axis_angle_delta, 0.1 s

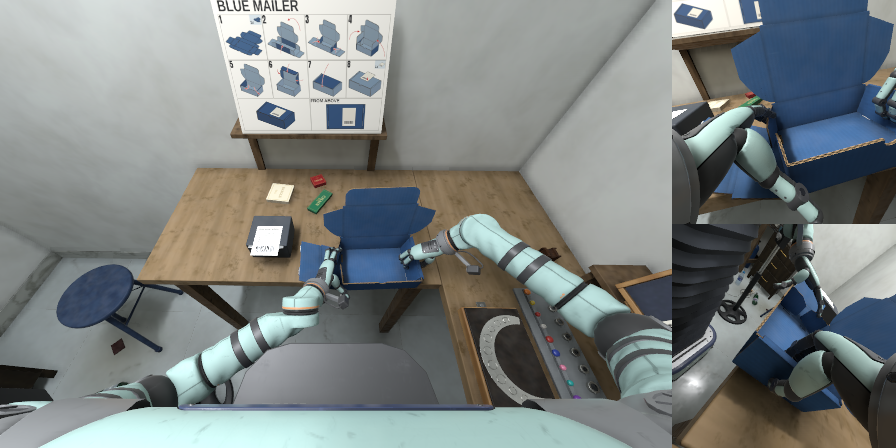R 393 -224 33, 0 5 -100, 8 100 5, 18, tips 13 26 103, 18 56 104, 3 58 104. L 368 -25 39, 24 -60 -76, -97 -18 -16, 81, tips 12 28 92, 19 -107 93, 2 -109 93. Base. Head 0 52. Camera 81 -1 661, 59 0 -81, 0 -100 0

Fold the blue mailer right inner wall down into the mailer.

right position: 0.0 -0.1 0.1; rotation: 1.00 -0.08 0.00 5.6; gripper: 0.1; thumb: 0.1 0.9 -0.2; index: 0.0 -0.7 -0.2; middle: 0.0 -0.4 -0.1
left position: 0.0 0.0 0.0; rotation: -0.90 0.27 0.33 0.2; thumb: 0.0 0.0 0.0; index: -0.4 -0.3 -0.2; middle: 0.3 0.5 0.2
base: 0.0 0.0 0.0
